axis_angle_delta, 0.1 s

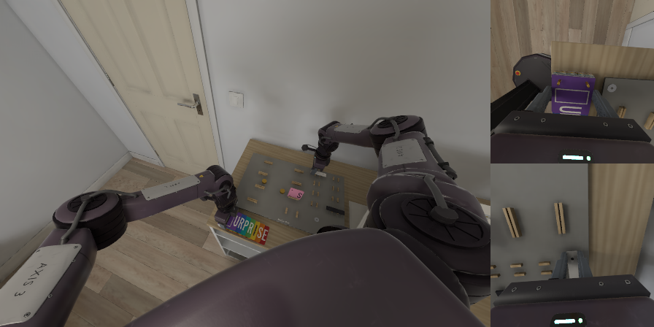R 430 -594 31, -1 0 -100, 70 -72 0, 19. L 390 -83 47, 1 1 -100, 67 -74 0, 78. Base. Head -26 52. Camera 125 -37 753, 56 -27 -79, -44 -90 0

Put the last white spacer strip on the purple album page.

right position: -0.1 0.8 3.3; rotation: 0.01 0.01 1.00 1.2; gripper: 0.0
left position: 0.0 0.0 0.0; rotation: -0.49 -0.78 0.39 0.1; gripper: 9.6
base: 0.0 0.0 0.0
